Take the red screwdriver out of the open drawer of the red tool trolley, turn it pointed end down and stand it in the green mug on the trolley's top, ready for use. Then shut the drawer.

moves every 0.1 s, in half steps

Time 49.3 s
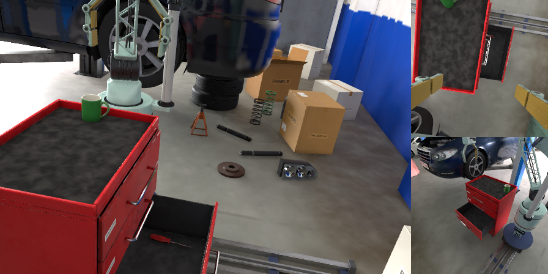C525 R448561498500600500599500488176e426485614

R500500500500500500460
R507516506502496500460
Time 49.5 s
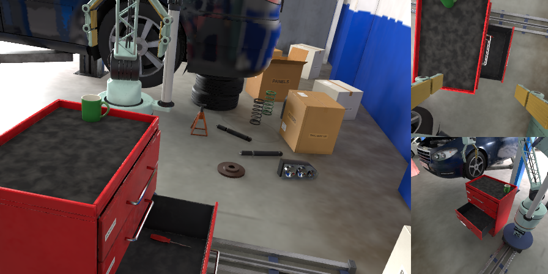C525 R448562498500600500599500489172e426485614

R519544515502492502460
R532572521503486503460
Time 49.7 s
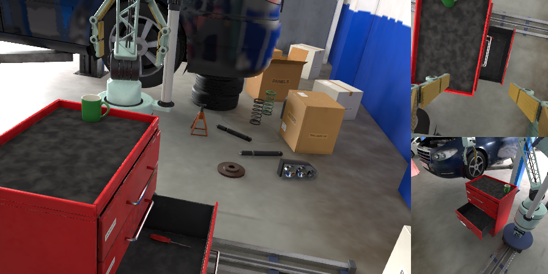C525 R451568500499600501600501493145e427484615

R539586529503482503460
R541594530503482505460
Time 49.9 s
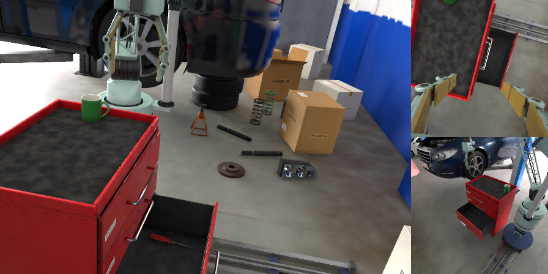C525 R455578503497600503600503500116e429484615

R542594534503482505460
R542594534503482503460
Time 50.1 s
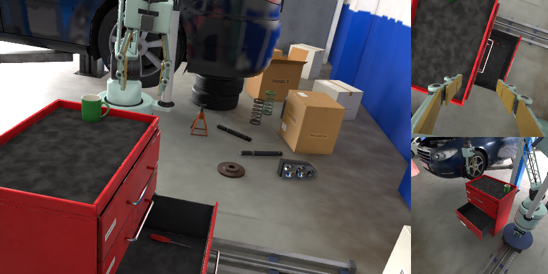C525 R460589507495600504600505507087e432484616

R539596535505480503461
R540596533503480503500
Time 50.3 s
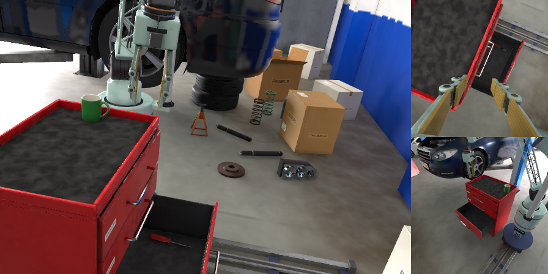C525 R464599511493600506599506515058e435485615

R542598534504480501500
R539596535504482501500
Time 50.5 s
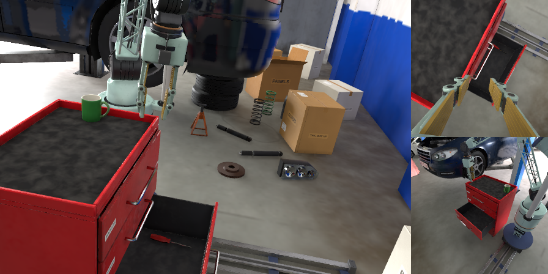C525 R469610515491599507597507522055e438486614

R539596535503482503500
R539596535503482503500
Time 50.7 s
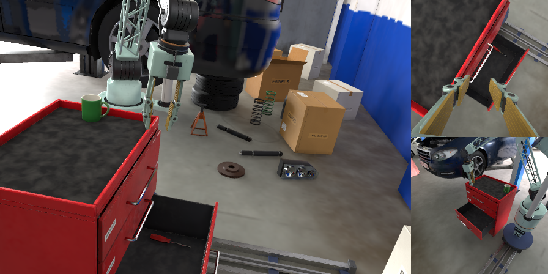C525 R472618517490599507596508527055e441488613

R539596535502480500500
R537598537502480500500
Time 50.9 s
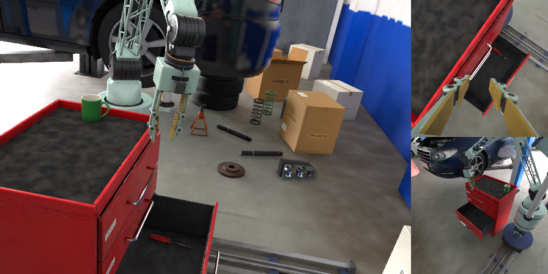C525 R477632522488599508593509536055e445490611

R536596539502480500500
R537598537504482501500
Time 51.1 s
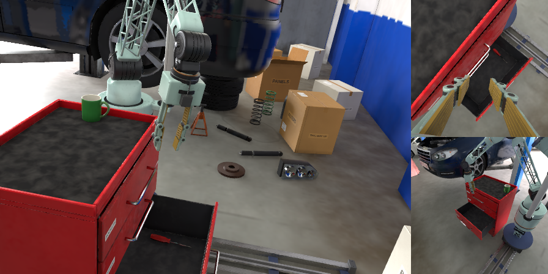C525 R481643526486599508590509543055e450492609

R533596536504482501500
R533598536502480500500
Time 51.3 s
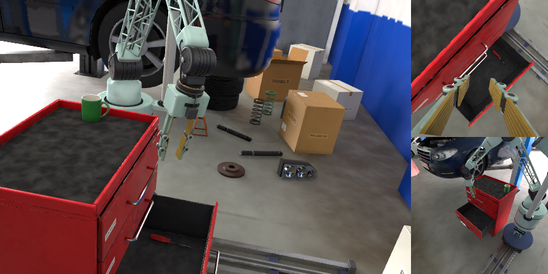C525 R485654530484598509586510550055e455496606

R531598538502480500500
R530598540502480500500
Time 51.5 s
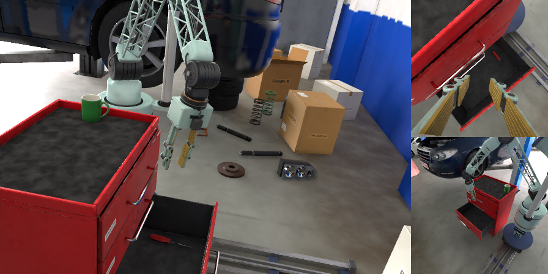C525 R487662533483598508583510555055e460500603

R526600541502480500500
R523600542502480500500
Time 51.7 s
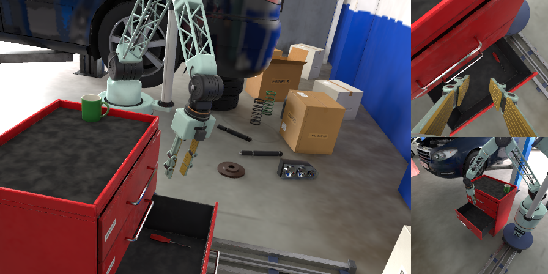C525 R491676539481598508577510563055e465504600

R519600541504482501500
R516600540504480499500
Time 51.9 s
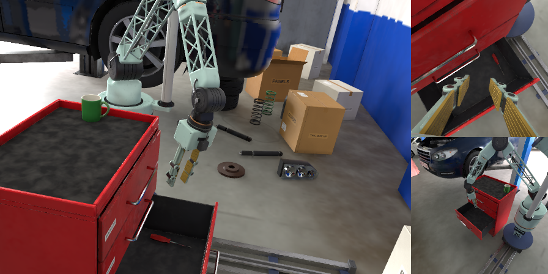C525 R492684542479597508574510567055e471509597

R513600542502480498500
R511602543502480498500
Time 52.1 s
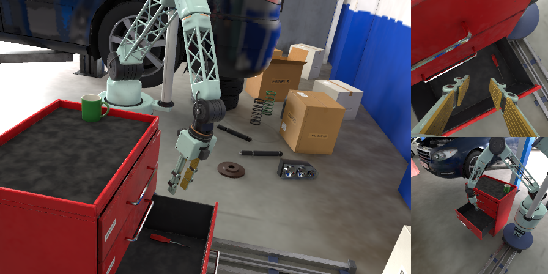C525 R494698548478597508567509574055e476515594

R509602543502480498500
R505600542504480499500
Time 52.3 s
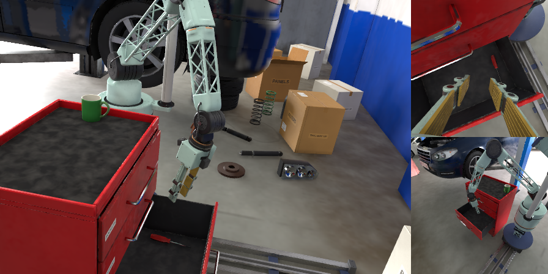C525 R495710553477597508561508579055e482521591

R505600542504480499500
R501602541502480498500
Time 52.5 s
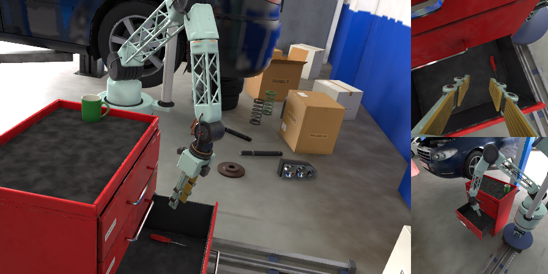C525 R495718556476597508556507583055e487528588

R499602543502480498500
R499600543505480497500
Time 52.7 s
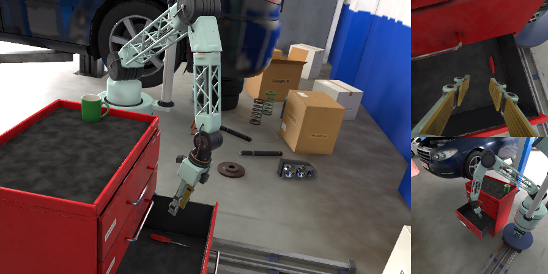C525 R495732562475597507548505588055e492536585

R495602540505480495500
R491602539505480495500
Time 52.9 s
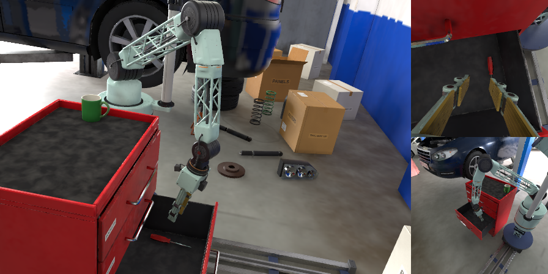C525 R494744566476597508541503591055e497545582

R489602539505480495500
R486598536506482493500
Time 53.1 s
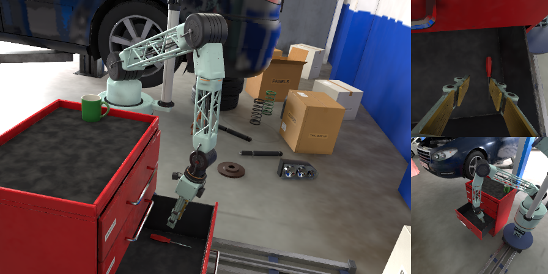C525 R493755570476597509534500594055e501554579

R482590533506482491500
R482576527506484493500
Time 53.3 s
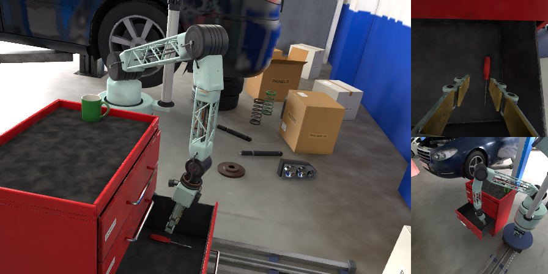C525 R491765574478597510527497596055e503563575

R485562519506488493500
R489538512503494495500
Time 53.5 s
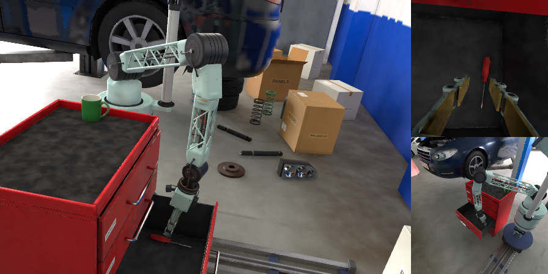C525 R490771576479597511524494597055e504569572

R495514505
hold
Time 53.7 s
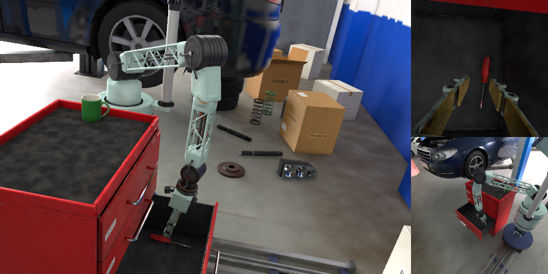C525 R490771576480597511523494597055e503571571

hold
R498502502500500500490
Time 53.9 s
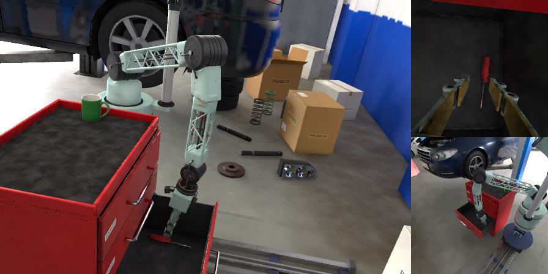C525 R489771576480597511523494597055e503571571

R496518509
R493534521
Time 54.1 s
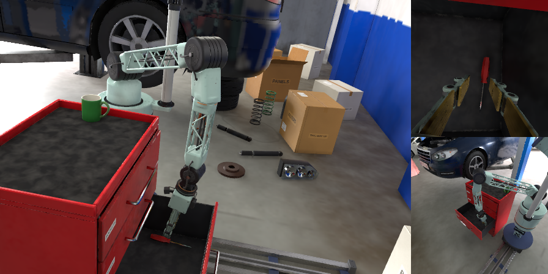C525 R489774578480597511523494597051e504572571

R488548526
R486556526
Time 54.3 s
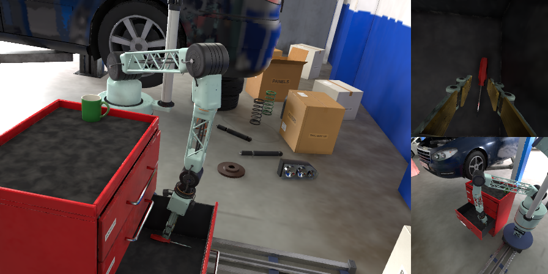C525 R487780580480597511523494597045e505578570

R487554520
R489544514
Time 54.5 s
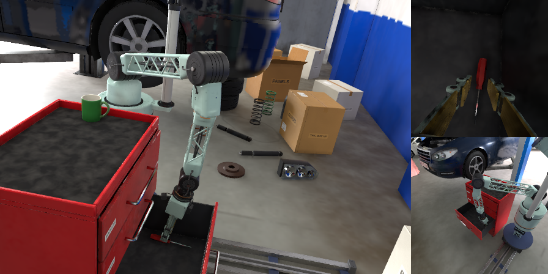C525 R486785583480597511523494597045e507584569

R490534508
R493530505
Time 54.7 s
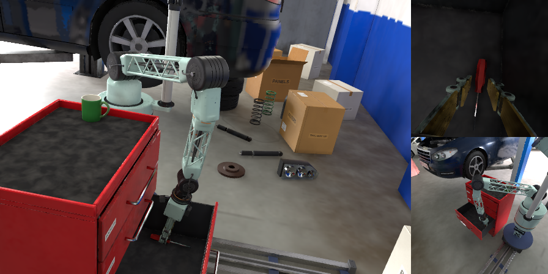C525 R485789584480597511523494597045e507588568

R493526503
R495522503
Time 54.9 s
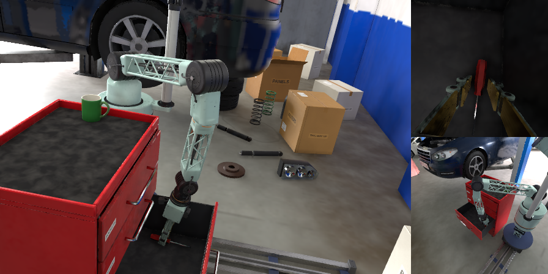C525 R484792584480597511523494597045e507591567

R498512500
R500504498498498500500
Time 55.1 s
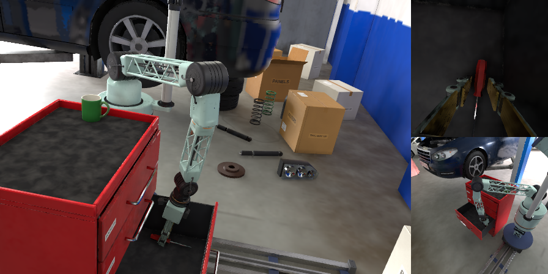C525 R484793584480597511523494597045e507593566

hold
R500500500500500500469
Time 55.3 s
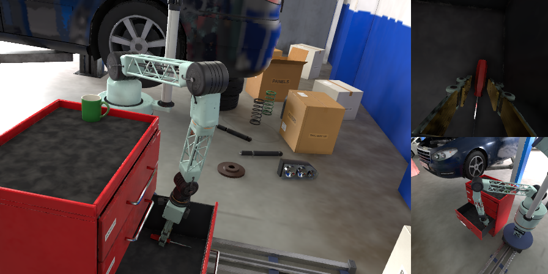C525 R484793584480597510523494597045e507593567

hold
hold
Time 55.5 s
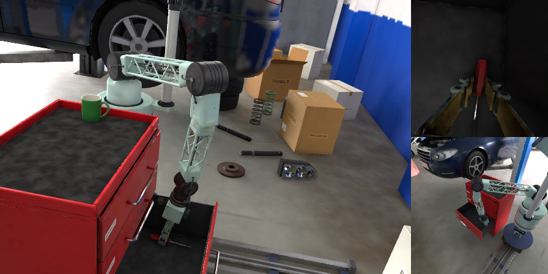C525 R484793584480597510523494597032e507593567

hold
hold
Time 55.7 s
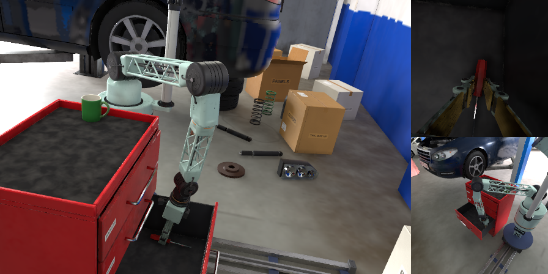C525 R484793584480597510523494597025e507593567

hold
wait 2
R500488498
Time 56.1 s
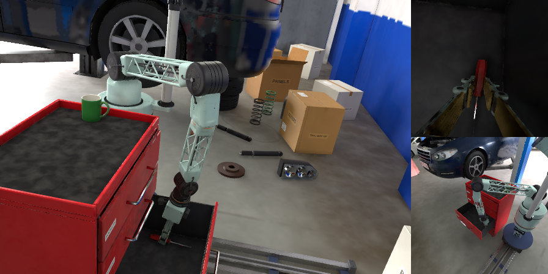C525 R484793584480597511523494597025e507593567

R503472495
R505454489498502502500
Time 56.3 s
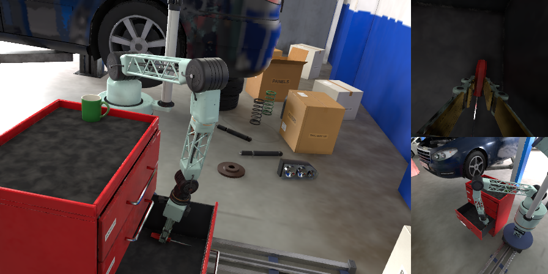C525 R484789583480598510523495597025e507590567

R506444481497506505500
R505436477496510509500
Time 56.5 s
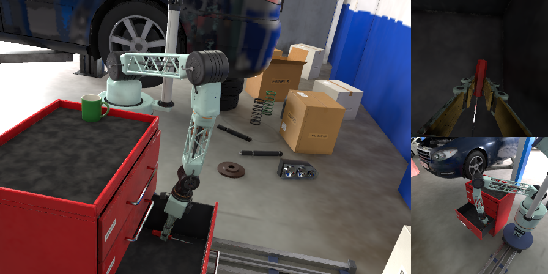C525 R485782580479597509526497597025e506584568

R508430473493512515500
R512420476492516517500
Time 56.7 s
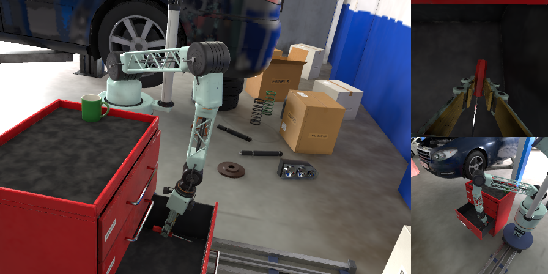C525 R486774577474596507531501595025e506576571

R513416480493520521500
R515404487497524522500
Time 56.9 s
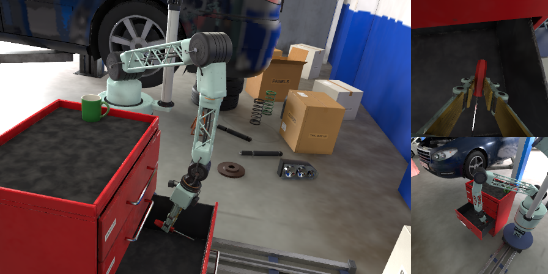C525 R487767576470595507537505593025e507569576

R521398490501524523500
R521394497505524522500
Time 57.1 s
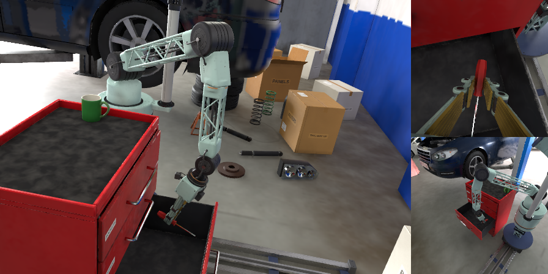C525 R490753575463592511546509588025e508561580

R518394500506522520500
R514392503506518518500
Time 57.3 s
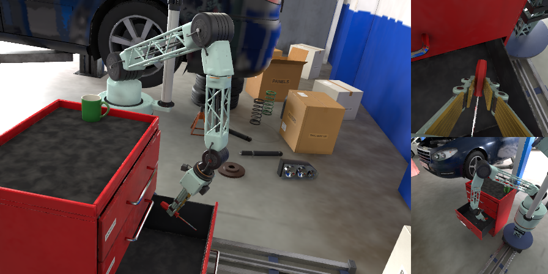C525 R492741575458590515553510584025e507553584

R511390505509516516500
R509390506509514516500
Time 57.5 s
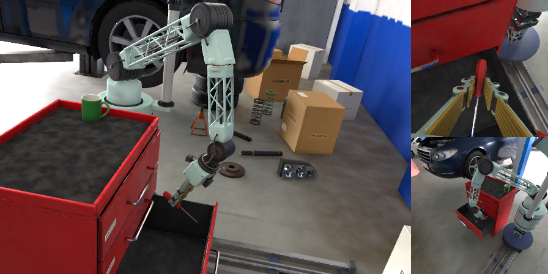C525 R493729576455587520557511582025e505546588

R509390506511512515500
R507392508511510513500
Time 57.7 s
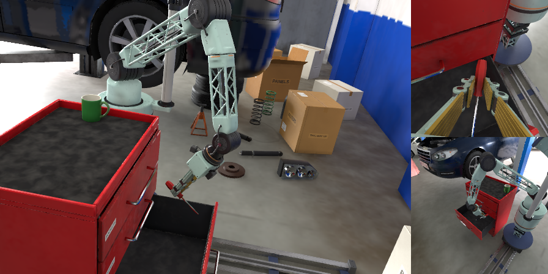C525 R494717577453585524559511580025e503539591

R505392507510510512500
R502390509510510512500
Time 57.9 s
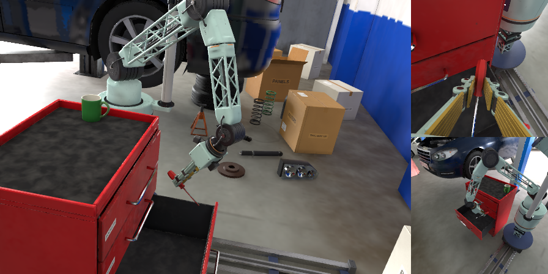C525 R495705578451583528562510578025e500532594

R500390510511508513500
R498392510512508511500
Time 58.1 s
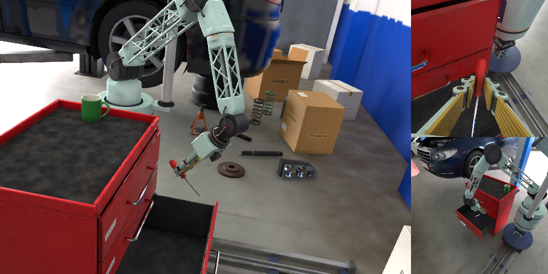C525 R495693579450580532564510576025e496526598

R493392511512508511500
R487392513512508511500
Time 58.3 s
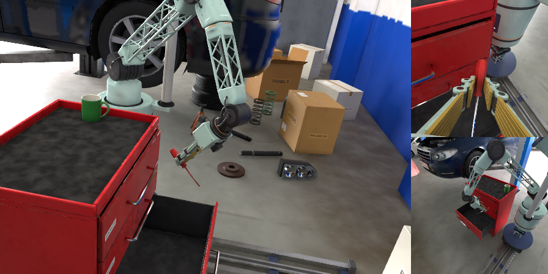C525 R494682581449578536566508575025e493520601

R483392513512506511500
R474394515514506511500
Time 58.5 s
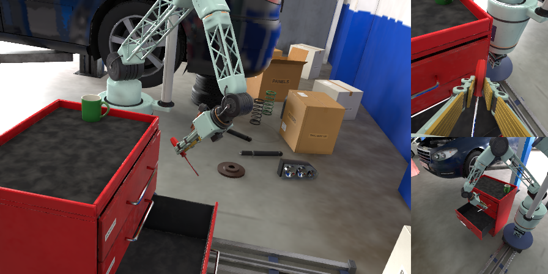C525 R492670582448576539567507574025e489514604

R466396515514506511500
R456400515514506511500
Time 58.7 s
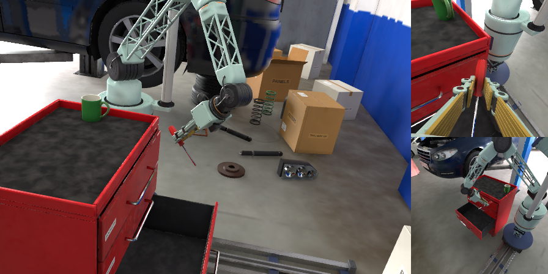C525 R488659584448573544569506573025e484509607

R447404517512504511500
R438410519511504513500
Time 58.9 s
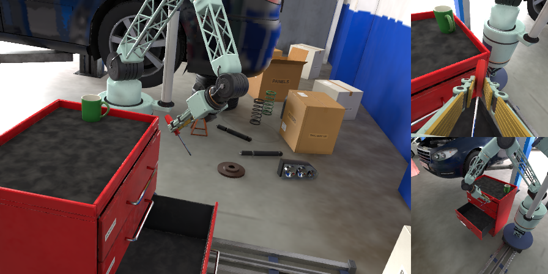C525 R483648586447571547569505572025e478504609

R432412522513504513500
R426418518514504511500
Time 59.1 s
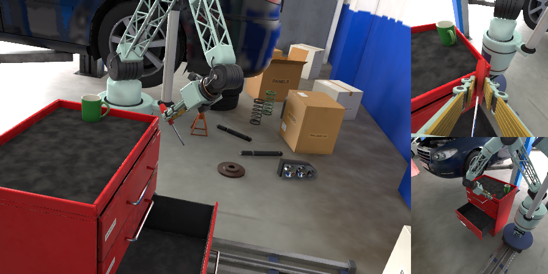C525 R475639589446568550571504571025e472499612

R422420519514502511500
R418424521511502513500
